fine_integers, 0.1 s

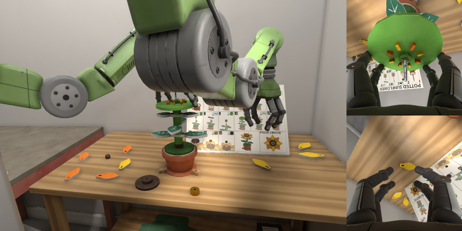R 570 -308 177, 0 0 -100, 58 82 0, 45, tips 18 -30 147, 18 31 147, -18 30 147, -18 -30 146. L 521 -31 265, 41 -8 -91, 22 98 2, 126, tips 19 78 145, 18 -76 145, -18 -57 151, -18 55 151. Base. Camera -149 -307 402, 88 40 -26, 39 -92 -7
56989,-30765,17700,-9512,-29938,-80,4463,1835,-3011,14679,1842,3053,14684,-1842,3020,14664,-1842,-3017,14638,52085,-3090,26512,2982,26949,-427,12610,1879,7821,14452,1842,-7593,14499,-1842,-5733,15105,-1842,5512,15084,0,0,0

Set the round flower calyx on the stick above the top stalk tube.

57107,-30748,17290,-8853,-30125,-89,5209,1835,-3511,14679,1842,3453,14684,-1842,3520,14664,-1842,-3517,14638,52030,-3073,26447,2979,26957,-412,12426,1879,7521,14552,1842,-7193,14599,-1842,-5633,15105,-1842,5612,15084,12,13,2
